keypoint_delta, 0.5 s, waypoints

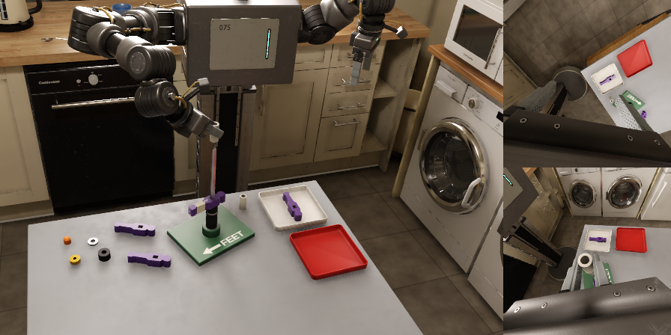R -44 691 1105, 59 64 49, 64 0 -77, 21. L 352 622 1345, 0 100 0, -44 0 -90, 110. Camera 1050, 4 58 81, 100 -7 0

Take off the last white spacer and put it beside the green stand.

R501510453534500460502500488 L500499500
